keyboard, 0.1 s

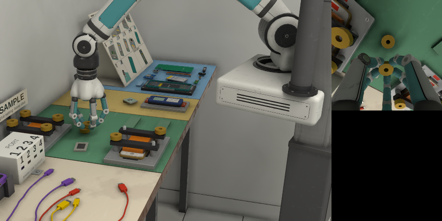R -224 597 1361, 0 100 0, 88 0 -47, 29, tips 0 -23 146, 21 -7 145, 12 17 144, -13 19 146, -22 -7 146. Base. Camera 654, 1 37 93, 100 -3 0

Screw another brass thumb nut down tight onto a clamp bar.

> d11 r11 s2 q2 x15 index -1 1 -1 middle -1 -1 0 ring 0 -1 -1 little 1 0 -1
